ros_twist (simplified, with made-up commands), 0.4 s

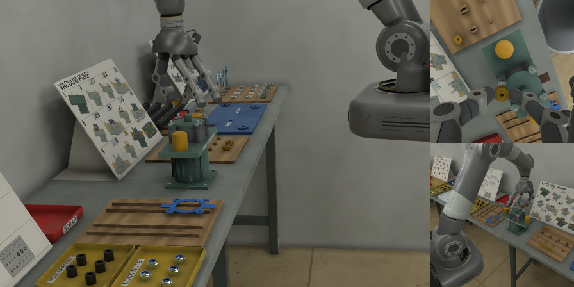R 604 139 215, 0 0 -100, -96 27 0, 20, tips 0 -24 176, 30 108 169, 0 20 178, -30 108 169. Base. Camera -161 1557 541, 41 -87 -27, -91 -41 -6

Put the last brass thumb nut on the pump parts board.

twist: {linear: {x: 0.059, y: -0.072, z: 0.005}, angular: {x: 0.00, y: 0.00, z: -0.69}}
gripper: {position: 0.006}
thumb: {thumb_x: 0.000, thumb_y: 0.000, thumb_z: 0.000}
index: {index_x: 0.000, index_y: 0.000, index_z: 0.000}
middle: {middle_x: 0.000, middle_y: 0.000, middle_z: 0.000}
ring: {ring_x: 0.000, ring_y: 0.000, ring_z: 0.000}
cmd_vel: {linear: {x: 0.000, y: 0.000}, angular: {z: 0.000}}
